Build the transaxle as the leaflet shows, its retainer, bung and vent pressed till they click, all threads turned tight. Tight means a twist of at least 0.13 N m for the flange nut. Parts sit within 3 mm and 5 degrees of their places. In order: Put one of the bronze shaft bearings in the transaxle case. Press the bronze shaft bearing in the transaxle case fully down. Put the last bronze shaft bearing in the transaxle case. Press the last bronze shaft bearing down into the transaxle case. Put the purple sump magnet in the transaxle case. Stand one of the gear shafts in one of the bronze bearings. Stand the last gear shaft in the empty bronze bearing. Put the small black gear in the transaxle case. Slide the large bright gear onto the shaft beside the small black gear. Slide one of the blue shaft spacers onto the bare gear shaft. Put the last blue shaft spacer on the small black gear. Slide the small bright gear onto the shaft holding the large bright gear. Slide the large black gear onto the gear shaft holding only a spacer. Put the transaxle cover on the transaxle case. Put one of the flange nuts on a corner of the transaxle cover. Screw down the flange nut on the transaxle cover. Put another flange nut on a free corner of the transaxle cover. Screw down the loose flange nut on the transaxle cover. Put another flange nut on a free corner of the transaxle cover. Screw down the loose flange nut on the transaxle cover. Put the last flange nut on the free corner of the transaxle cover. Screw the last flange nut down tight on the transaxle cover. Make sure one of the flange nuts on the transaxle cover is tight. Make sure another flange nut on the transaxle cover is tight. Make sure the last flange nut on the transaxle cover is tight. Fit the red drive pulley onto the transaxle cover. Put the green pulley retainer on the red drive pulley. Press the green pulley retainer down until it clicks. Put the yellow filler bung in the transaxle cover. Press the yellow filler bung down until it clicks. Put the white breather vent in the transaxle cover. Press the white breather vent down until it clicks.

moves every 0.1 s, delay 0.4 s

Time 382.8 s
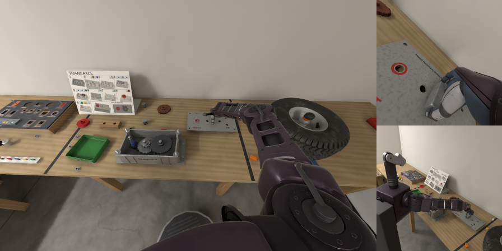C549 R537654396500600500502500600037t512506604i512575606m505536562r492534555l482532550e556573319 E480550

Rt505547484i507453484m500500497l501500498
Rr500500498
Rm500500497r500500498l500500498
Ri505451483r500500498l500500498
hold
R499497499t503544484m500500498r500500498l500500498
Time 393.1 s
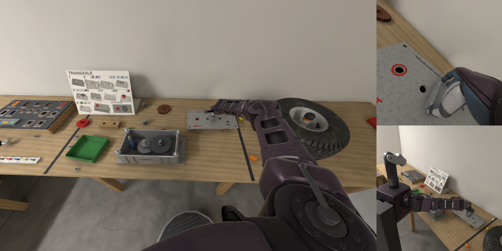C549 R537649396500600500501500600035t512508605i513574605m505538552r492535547l481535543e559569319 E480550

hold
hold
hold
hold
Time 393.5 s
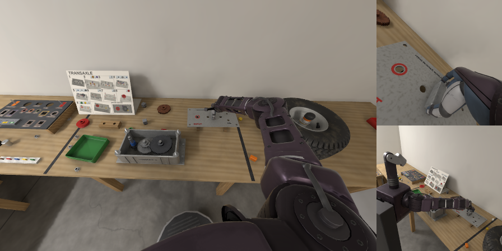C549 R537645397500600500501500600035t512508605i513574605m505538552r492535547l481535543e561566319 E480550

hold
hold
hold
R499495497
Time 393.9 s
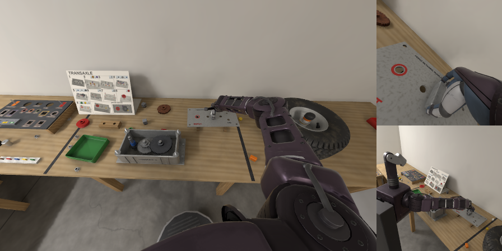C549 R537644397500600500501500600035t512508605i513574605m505538552r492535547l481535543e561566319 E480550

hold
hold
hold
R499486498
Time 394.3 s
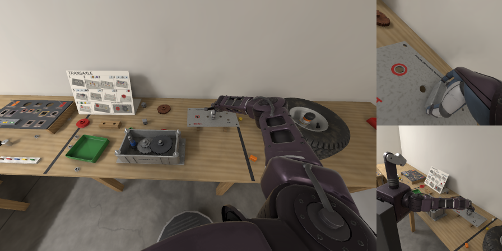C549 R537644397500600500501500600035t512508605i513574605m505538552r492535547l481535543e561566319 E480550

R499477498
R499468498
R499465497
R499464497e510479499
R499467497
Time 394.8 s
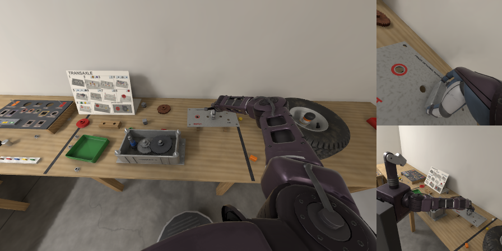C549 R537643396500600500501500600035t512508605i513574605m505538552r492535547l481535543e562565319 E480550

R499471498
R499477498
R499482498
R499485498
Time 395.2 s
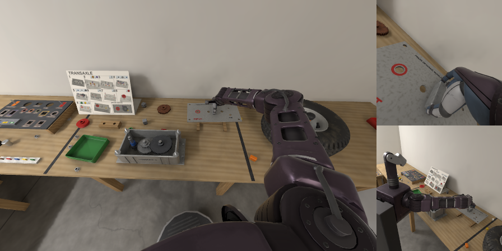C549 R537631396500600500501500600035t512508605i513574605m505538552r492535547l481535543e566558318 E480550

R499488498
R499492497
R499494497
hold
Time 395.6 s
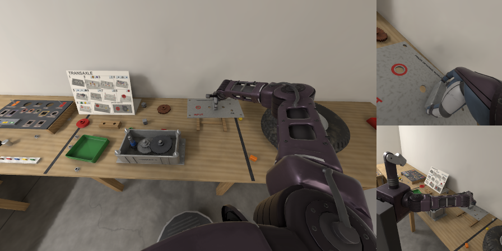C549 R537623396500600500501500600035t512508605i513574605m505538552r492535547l481535543e569554318 E480550

R499495498
hold
hold
B501506500
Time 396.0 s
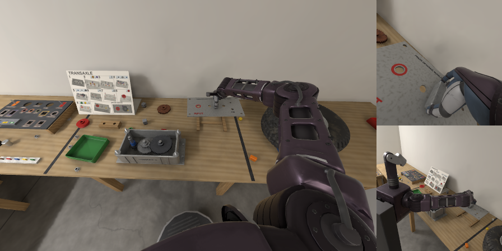C549 R537620396500600500501500600035t512508605i513574605m505538552r492535547l481535543e569553317 E480550

B501516500
B502528500
B503539501
B505549501
B505557500
B505561500
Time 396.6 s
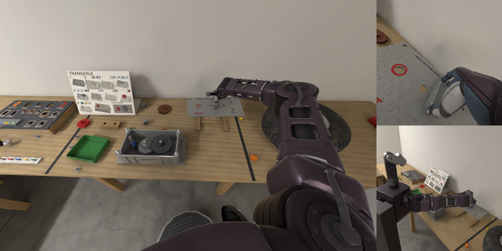C549 R536621396500600500501500600035t512509605i513574605m505538552r492535547l481535543e567553317 E480550

B505564501
B506565501
B506565500
B506562500
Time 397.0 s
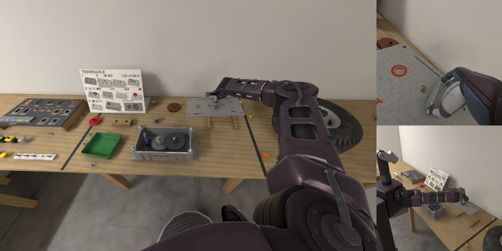C549 R536620396500600500501500600035t512509605i513574605m505538552r492535547l481535543e568553317 E480550

B505557501
B504550501
B503541500
B503530500
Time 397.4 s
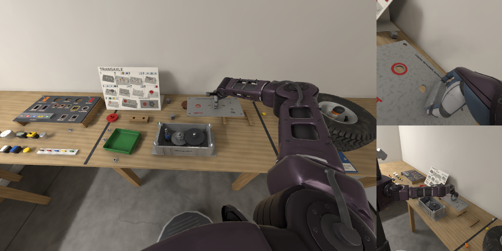C549 R537620396500600500501500600035t512509605i513574605m505538552r492535547l481535543e569553317 E480550

B502520500
B501509500
hold
hold
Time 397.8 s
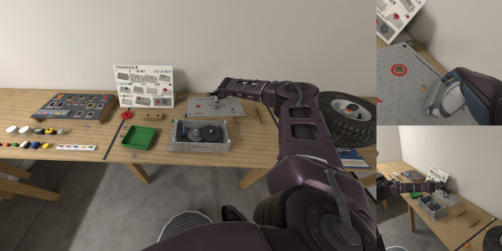C549 R538620396500600500501500600035t512508605i513574605m505538552r492535547l481535543e571553317 E480550

hold
Rt505544485r500501500
hold
hold
